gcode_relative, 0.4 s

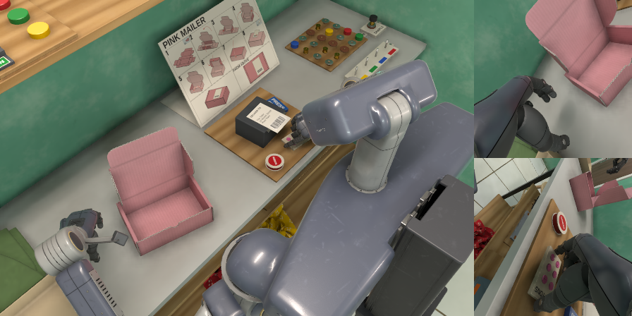R 393 -352 22, 46 -4 -88, 12 99 2, 59, tips 15 -4 125, 15 96 126, 6 44 66, -9 40 58, -21 40 53. L 479 320 153, 7 -6 -100, -79 61 -9, 68, tips 15 -5 124, 24 -88 125, 6 -88 125, -10 -40 66, -21 -40 59. Base. Camera -130 490 1117, 43 -46 -78, -74 -68 -1

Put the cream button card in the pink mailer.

T1 G91 G1 X-23.4 Y2.7 Z53.4 A0.0 B0.0 C0.0 S44.7
T1 M100 (middle) 0.0 1.3 -2.1
T1 M100 (ring) -0.9 0.8 -0.7
T1 M100 (little) -0.4 1.0 -1.8
T2 G91 G1 X0.0 Y0.0 Z0.0 A0.0 B0.0 C0.0 S67.6
